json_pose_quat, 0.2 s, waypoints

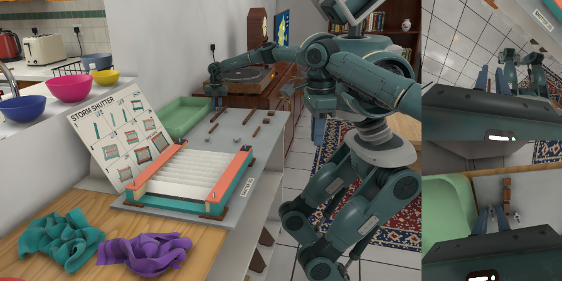R 416 -669 27, 0 0 -100, -96 29 0, 21. L 255 330 253, 0 0 -100, -8 -100 0, 18. Base. Camera 570 1146 616, -6 -92 -39, -100 8 -5
{"right": {"position": [0.416, -0.669, 0.027], "rotation": [0.002, -0.596, 0.803, -0.001], "gripper": 0.021}, "left": {"position": [0.255, 0.330, 0.253], "rotation": [0.001, 0.999, -0.038, -0.001], "gripper": 0.018}, "base": [0.000, 0.000, 0.000]}

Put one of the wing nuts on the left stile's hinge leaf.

{"right": {"gripper": 0.002}}
